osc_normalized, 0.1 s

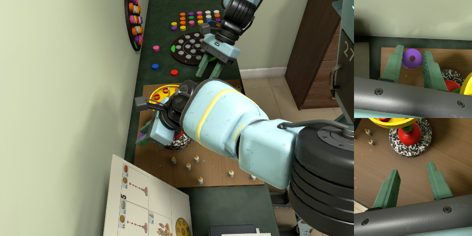R 470 -118 1008, 47 37 -80, 63 -78 1, 42. L 644 99 1001, 67 -11 -73, -16 -99 0, 29. Base. Camera 498 485 1535, 8 -64 -77, -100 -3 -8

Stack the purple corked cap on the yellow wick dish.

[-0.102, -0.086, -0.066, -0.043, 0.048, 0.022, 0.24, -0.049, -0.094, 0.095, -0.002, -0.001, -0.076, 1.00, 0.000, 0.000, 0.000]
